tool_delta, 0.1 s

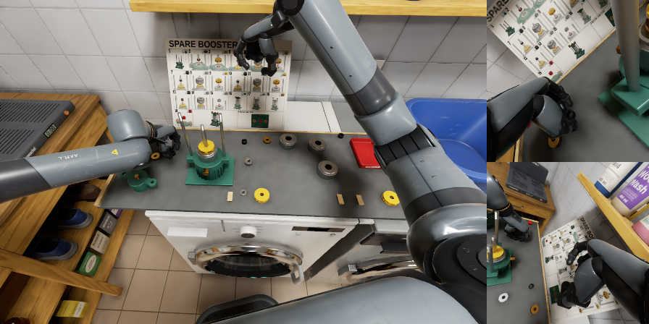R 33 273 515, 0 100 -1, -74 0 67, 20, tips 17 21 108, 26 71 109, 6 44 74, -13 40 66. L -238 521 460, -1 100 -1, -14 -1 -99, 25, tips 17 -27 122, 26 -69 124, 6 -69 124, -13 -40 66. Base. Head -12 52. Camera 549, 0 78 62, 100 0 0

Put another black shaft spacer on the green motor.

R500500500500500500499t500500500i500500500m500500500r500500499 L500501500500500500499t500500502i500503501m500503501r500500501 B500500500
